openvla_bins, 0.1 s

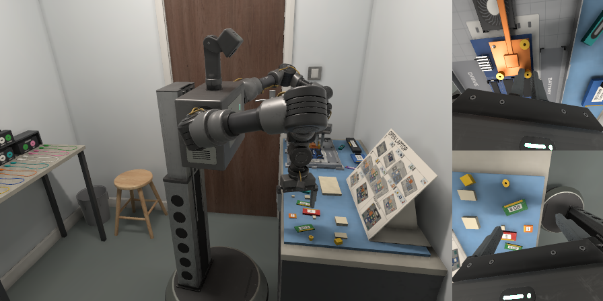R 250 198 1028, 4 91 40, -99 7 -7, 110. L 533 -38 1637, 4 92 40, 88 16 -45, 15. Base. Camera 1509, -4 -91 -40

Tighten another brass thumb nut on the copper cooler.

128 128 128 128 128 128 255 128 128 128 127 110 120 23 128 128 128
